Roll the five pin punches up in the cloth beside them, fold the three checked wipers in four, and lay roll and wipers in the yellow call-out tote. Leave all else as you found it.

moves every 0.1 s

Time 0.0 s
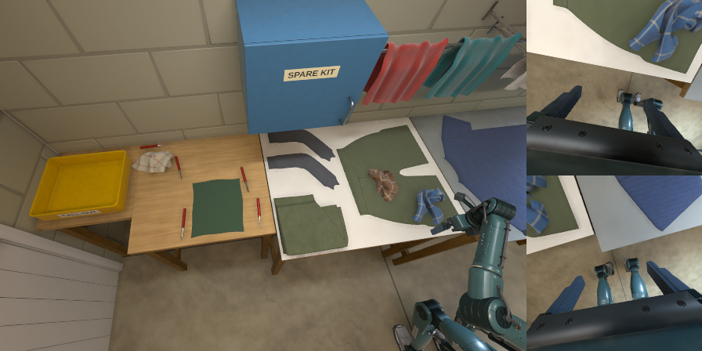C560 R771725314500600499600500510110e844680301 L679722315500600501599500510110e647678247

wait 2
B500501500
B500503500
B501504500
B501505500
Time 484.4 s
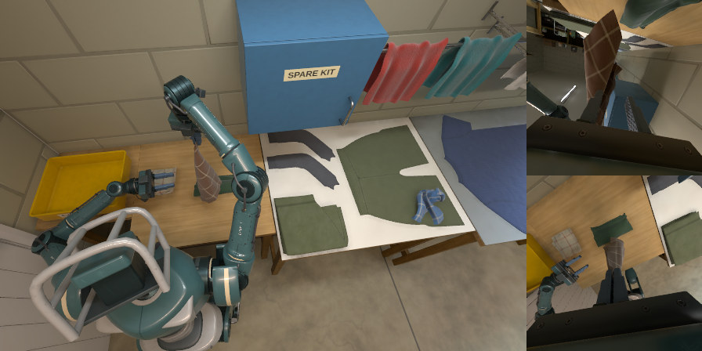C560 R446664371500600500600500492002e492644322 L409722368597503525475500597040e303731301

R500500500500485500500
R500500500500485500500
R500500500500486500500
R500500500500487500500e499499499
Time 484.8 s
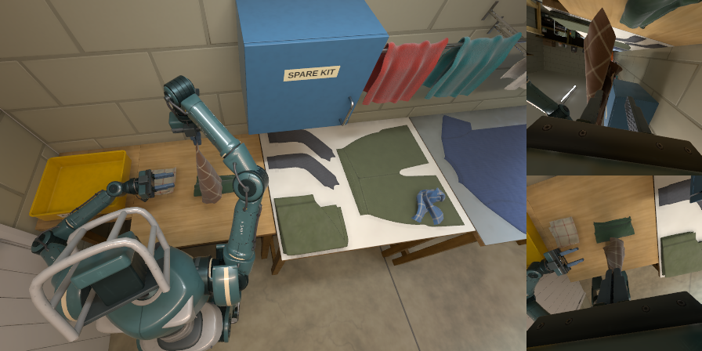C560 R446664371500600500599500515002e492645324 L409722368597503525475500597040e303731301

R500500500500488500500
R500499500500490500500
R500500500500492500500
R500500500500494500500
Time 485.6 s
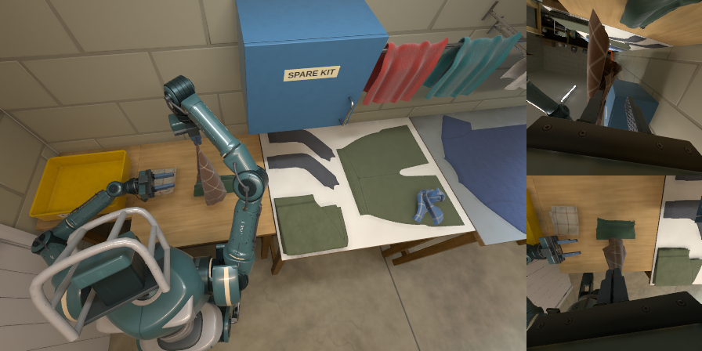C560 R446664371500600500594500533002e492645324 L409722368597503525475500597040e303731301

hold
hold
hold
hold
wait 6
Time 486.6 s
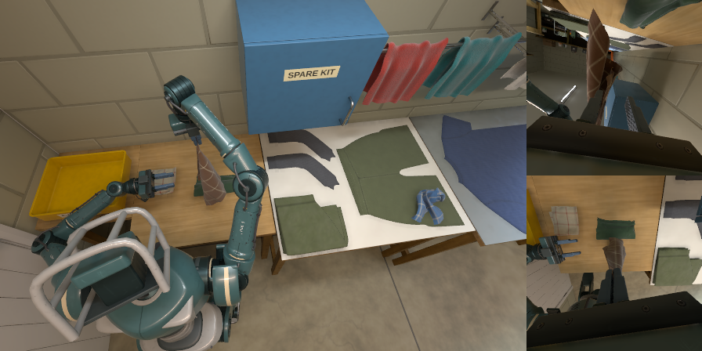C560 R446664371500600500594500533002e492645324 L409722368597503525475500597040e303731301

hold
hold
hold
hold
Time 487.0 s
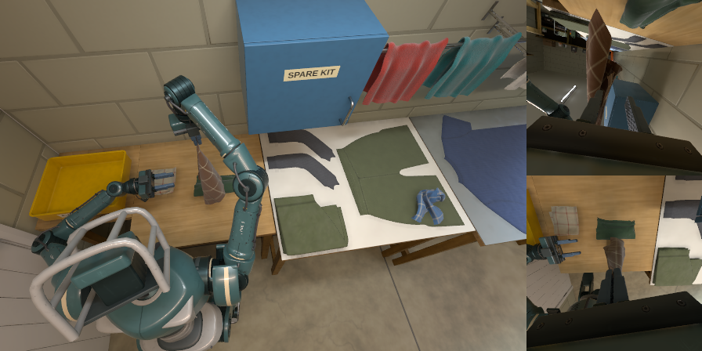C560 R446664371500600500594500533002e492645324 L409722368597503525475500597040e303731301

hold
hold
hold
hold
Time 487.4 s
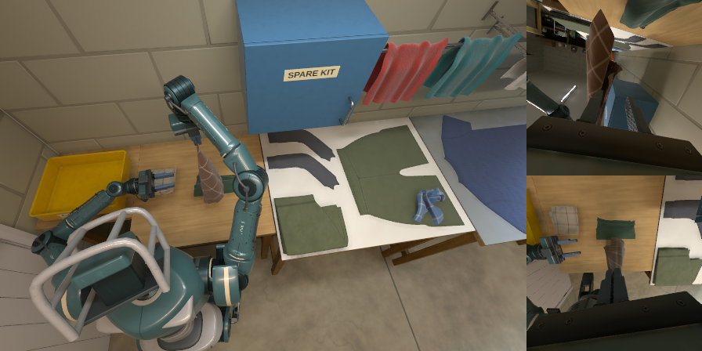C560 R446664371500600500594500533002e492645324 L409722368597503525475500597040e303731301

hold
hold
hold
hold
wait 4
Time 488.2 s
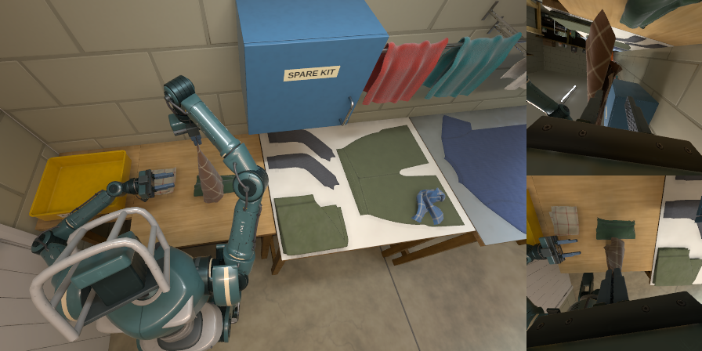C560 R446664371500600500594500533002e492645324 L409722368597503525475500597040e303731301

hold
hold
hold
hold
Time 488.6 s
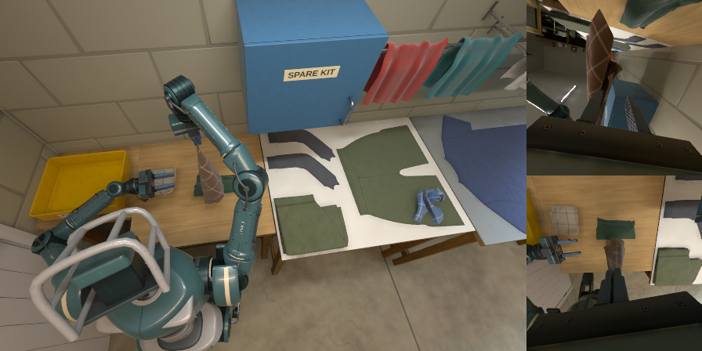C560 R446664371500600500594500533002e492645324 L409722368597503525475500597040e303731301

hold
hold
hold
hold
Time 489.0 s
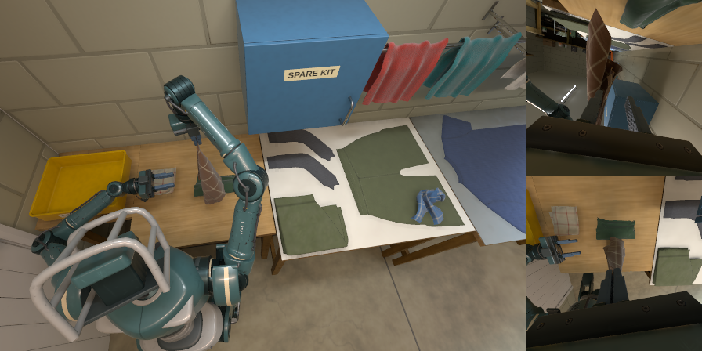C560 R446664371500600500594500533002e492645324 L409722368597503525475500597040e303731301

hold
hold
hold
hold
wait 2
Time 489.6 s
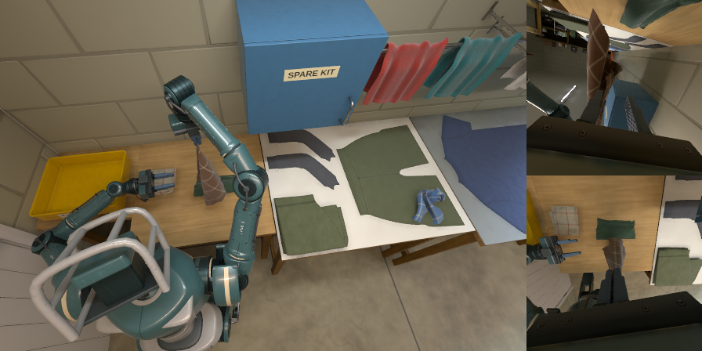C560 R446664371500600500594500533002e492645324 L409722368597503525475500597040e303731301

L506501498500497501497
L512501495500493501500
L514500494500492500496
L514500494500492500496
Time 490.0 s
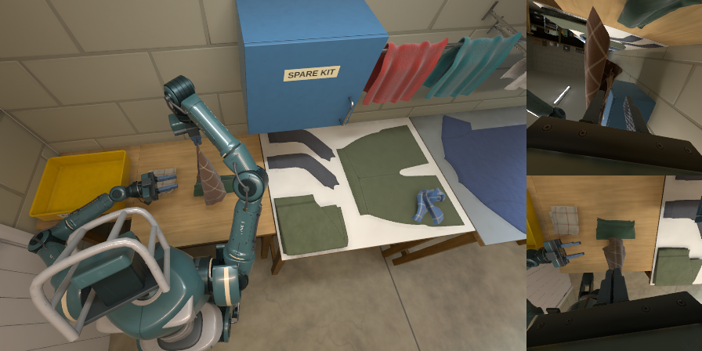C560 R446664371500600500594500533002e492645324 L413722366595504532468500595036e302728302

L514500495500492500500
L514500494500492500497
L514500494500492499500e503448520
L513499494500492499500
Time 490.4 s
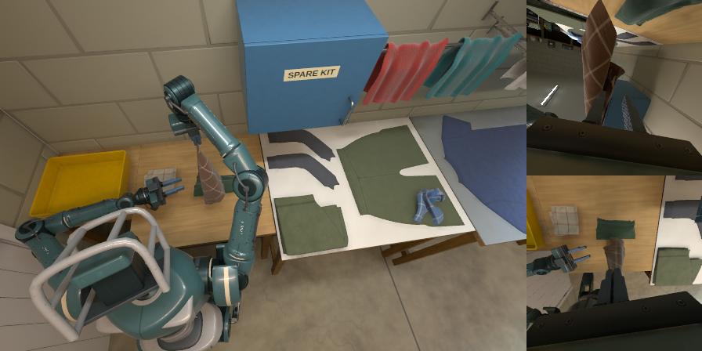C560 R446664371500600500594500533002e492645324 L419722363590502543457500590030e301711308

L513501495499492500500
L511502495499493501500
L507502497500495501500
L502501499500498501497
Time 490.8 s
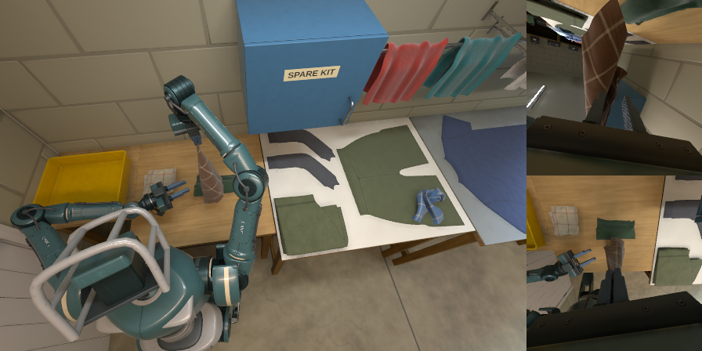C560 R446664371500600500594500533002e492645324 L424722361585503552448500585030e306699315

hold
hold
hold
hold
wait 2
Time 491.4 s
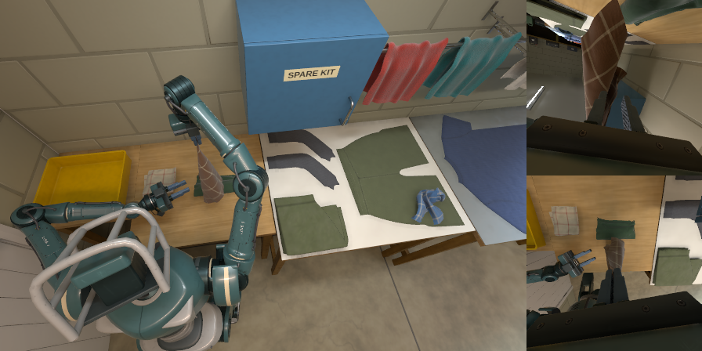C560 R446664371500600500594500533002e492645324 L424722361585504552448500585027e306698315

hold
hold
hold
hold
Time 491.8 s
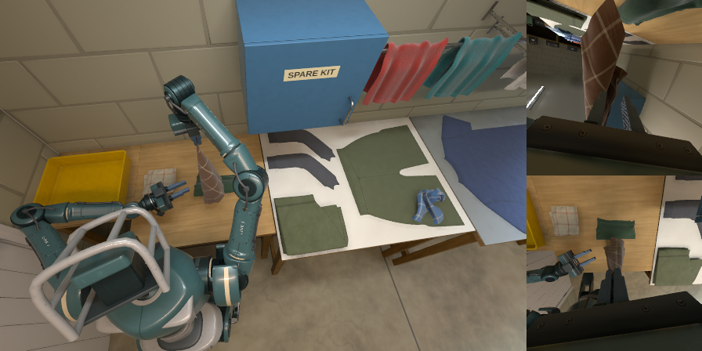C560 R446664371500600500594500533002e492645324 L424722361585504552448500585027e306698315

hold
hold
hold
hold
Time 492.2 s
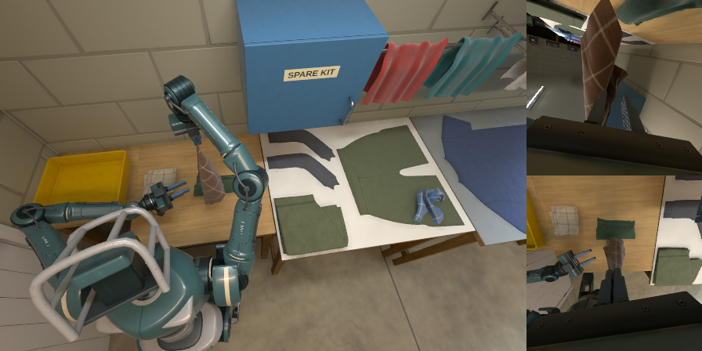C560 R446664371500600500594500533002e492645324 L424722361585504552448500585027e306698315

hold
hold
L504500504
L508500507500500500497
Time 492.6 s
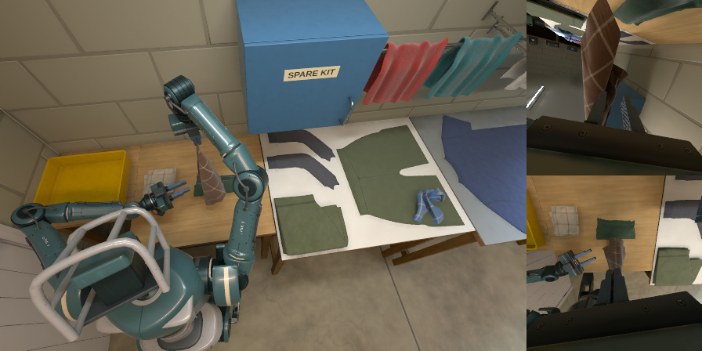C560 R446664371500600500594500533002e492645324 L424722361585504552448500585027e307698316

L508501509
L508501509
L508501509
L509500508
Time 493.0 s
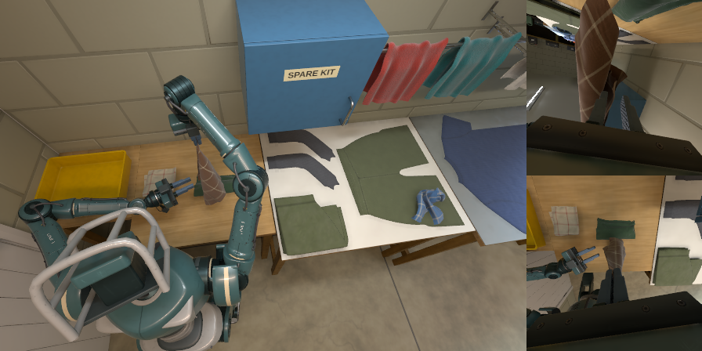C560 R446664371500600500594500533002e492645324 L428723365585504552448500585024e311698319

L509500508
L510500507500500500497
L511500507
L512500507
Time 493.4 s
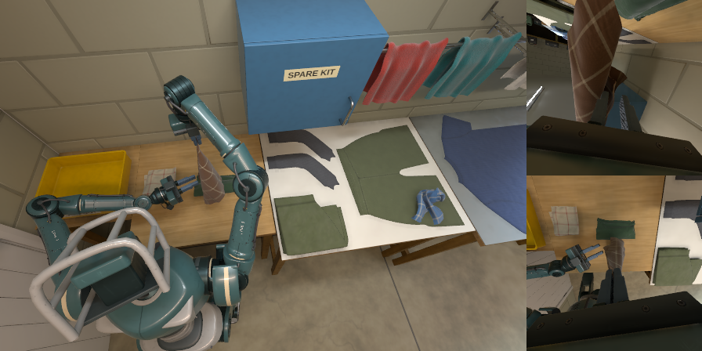C560 R446664371500600500594500533002e492645324 L433723369585504552448500585021e315698323

L512500507
L510500506500500500495
L506500504
hold
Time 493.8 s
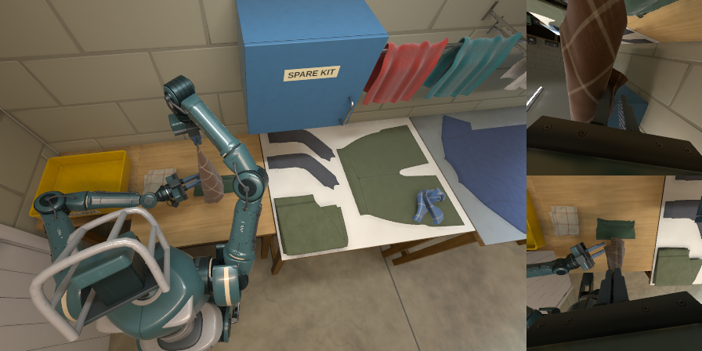C560 R446664371500600500594500533002e492645324 L437723371585504552448500585016e320698327

hold
L500500500500500500494
L500500499
L500500499500500500497
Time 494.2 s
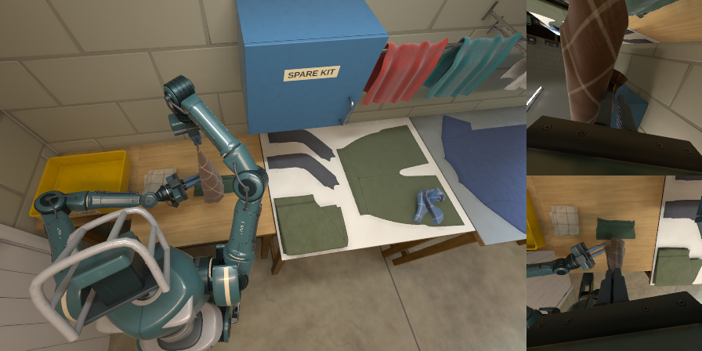C560 R446664371500600500594500533002e492645324 L437723371585504552448500585010e320698327

L500500499
L501500499500500500497
hold
L500500500500500500505
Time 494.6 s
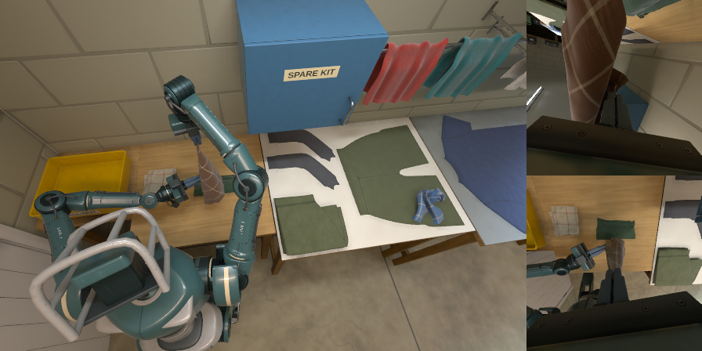C560 R446664371500600500594500533002e492645324 L437723371585504552448500585002e320698327

hold
L500500500500500500495
hold
hold
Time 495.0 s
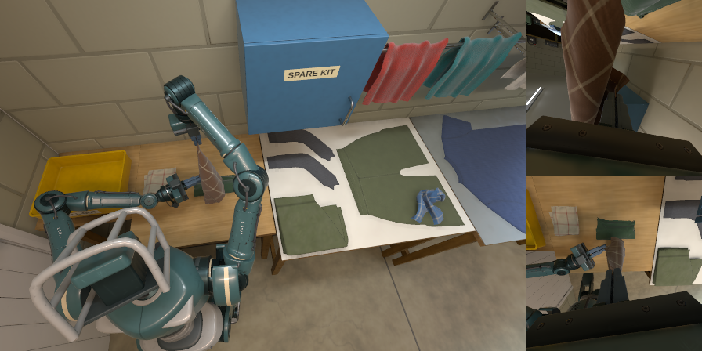C560 R446664371500600500594500533002e492645324 L437723371585504552448500585002e320698327

hold
hold
hold
hold
hold
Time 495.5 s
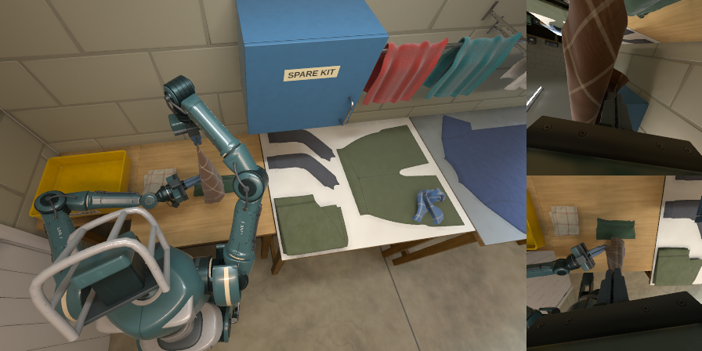C560 R446664371500600500594500533002e492645324 L437723371585504552448500585002e320698327

R499500499499503500500 L494499498500501502500
R499500498498506501500e498497497 L488498497499501504500
R498500497498508501500 L484496496498502505500
R497500496498509502500 L483495495498502506500
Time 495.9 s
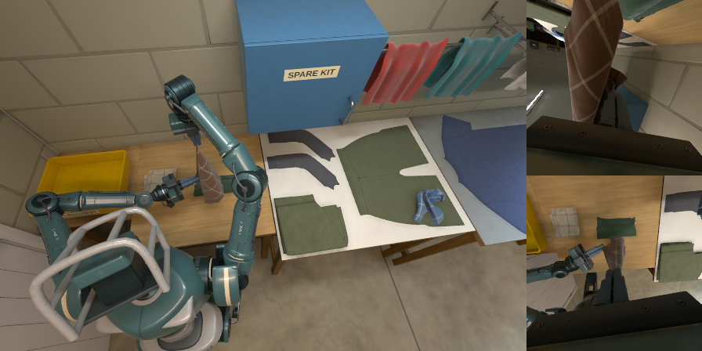C560 R445664371499600498596502527002e492644323 L434722370586507551449499586002e316694323

R497500496497510502500 L483495495497502507500
R498500497497511502500 L482494495497503507500e489472483
R497500496497512502500 L480493495497503508500e489470480
R497500496497512502500 L479492494497503508500e491473479
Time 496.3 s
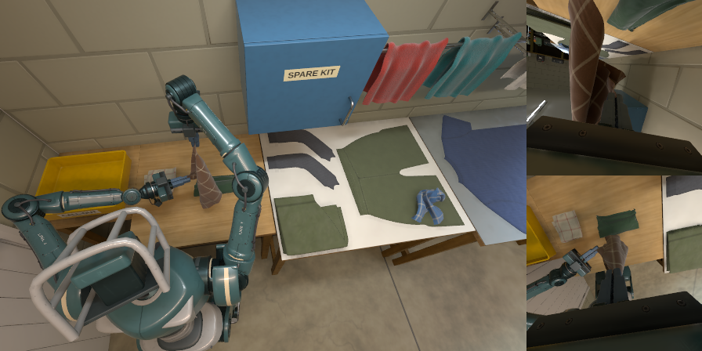C560 R444664369495600494599506509002e492644323 L425719368586520547453497588002e311683316

R497500496496513502500 L478491494497503509500e490475477
R497501496496514503500 L478491495497503509500e490480477
R497501496496514503500 L477490494497504509500e490484476
R496501497496514503500 L477489494497504510500e490489477
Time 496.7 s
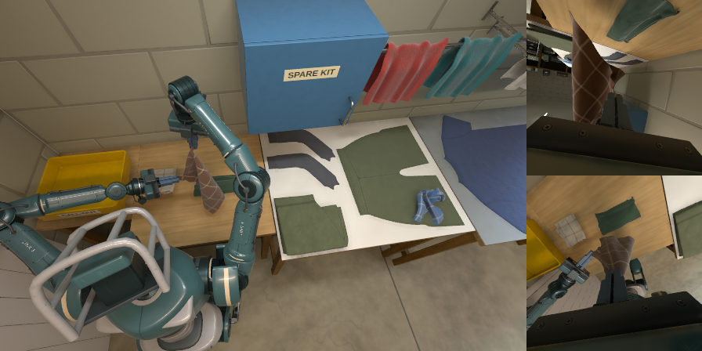C560 R443665367490599490599509488002e493644322 L415715365585533541458495591002e306674305

R496501497496515503500 L477488495497503511500e490493479
R496502496496516502500 L477488496497503511500e491495482
R496502496496516502500 L477487495497504510500e494495484
R496502496496516503500 L477486495497504510500e495495485
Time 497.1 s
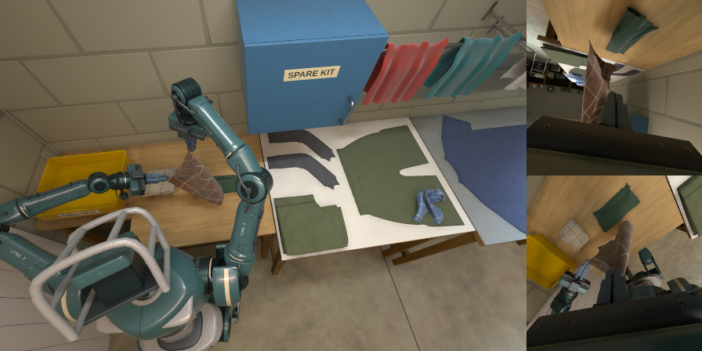C560 R441666366483598488593511465002e495644321 L404709363580548535464493593002e302671297

R496503497495516503500 L478486495496504511500e496498489
R496504497495516503500 L479486495496504511500e497500493
R495505497496516503500 L479486496496504511500
R496505497496516503500 L480486496497504510500
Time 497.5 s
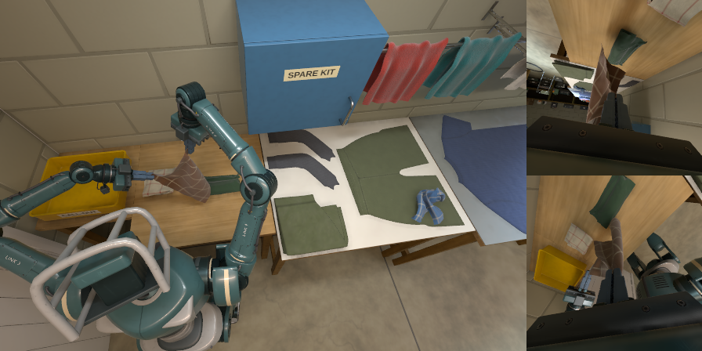C560 R439667364476596486581512442002e498644320 L395703361573562528470493595002e300670293

R497506497496516503500 L481486496497504510500
R496507498496516503500 L481486496496504511500
R496507498496516503500 L482487496496504511500
R496507498496515503500e508497493 L484487497497504510500
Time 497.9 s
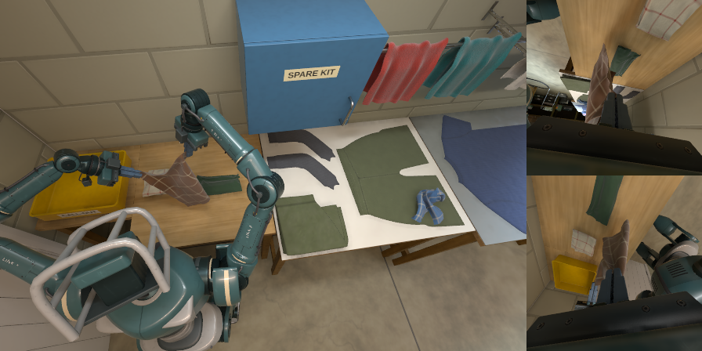C560 R437670363468594487564511424002e503644318 L386697359564574520477494597002e302666292

R496508498496515503500 L486487497497504510500
R496509498496515502500 L486488497497503510500
R496510498496515502500 L487489498497503510500
R496510499496514503500 L488490499497504509500
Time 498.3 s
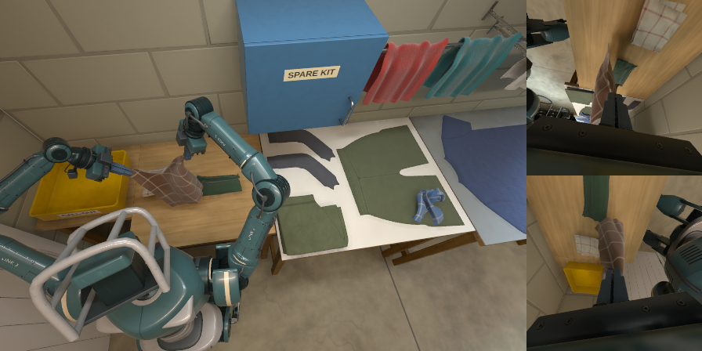C560 R435674362462592489544508411002e506644316 L380691358553584514483495598002e305661292

R497510499496513503500e511507502 L489491499497504509500
R497510500497512502500e511507502 L490491499497503508500
R497510500497512502500e508503499 L491492499497502508500
R497510499497512502500 L492493498498503508500
